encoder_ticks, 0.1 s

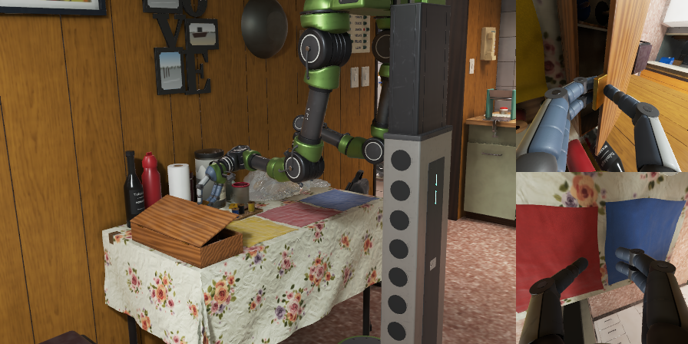R joints -2 2 107 23 -105 103, 467 -210 118, -2 -31 -95, -7 -95 31, 39, tips 0 -29 145, 12 27 147, -12 27 147. L joints -12 9 84 -79 -97 -92, 532 322 141, 6 63 -78, 7 77 63, 4, tips 0 10 145, 12 -11 147, -12 -11 146. Torso joints 674. Base. Camera -782 1545 647, 64 -74 -22, -76 -65 -3
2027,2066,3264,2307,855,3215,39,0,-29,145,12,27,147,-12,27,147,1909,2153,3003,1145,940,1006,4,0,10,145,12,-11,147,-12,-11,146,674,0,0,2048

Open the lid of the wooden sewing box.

2027,2065,3264,2307,856,3214,40,0,-29,146,12,28,147,-12,28,147,1956,2149,3105,1232,951,907,0,0,-1,140,12,1,142,-12,0,141,674,0,0,2048
